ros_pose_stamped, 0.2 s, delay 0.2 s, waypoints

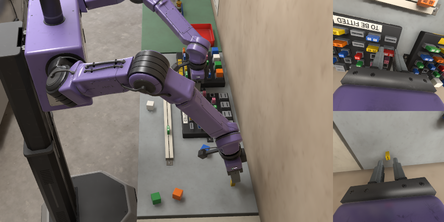R 557 -432 919, 22 -2 -98, 10 100 0, 28. L 540 0 933, 0 0 -100, 18 98 0, 28. Base. Camera 176 -1152 1987, 15 70 -70, 98 -21 -1
right_pose: {position: {x: 0.5575, y: -0.4323, z: 0.9185}, orientation: {x: 0.047, y: 0.993, z: -0.005, w: 0.112}}
right_gripper: {position: 0.0277}
left_pose: {position: {x: 0.5400, y: 0.0001, z: 0.9332}, orientation: {x: -0.091, y: -0.996, z: -0.001, w: 0.001}}
left_gripper: {position: 0.0280}
base: {forward: 0.0000, left: 0.0000, turn_left: 0.000}

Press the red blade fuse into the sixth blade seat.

right_pose: {position: {x: 0.5578, y: -0.4323, z: 0.9184}, orientation: {x: 0.050, y: 0.993, z: -0.006, w: 0.107}}
left_pose: {position: {x: 0.5403, y: 0.0010, z: 0.9171}, orientation: {x: -0.091, y: -0.996, z: -0.002, w: 0.001}}
left_gripper: {position: 0.0000}
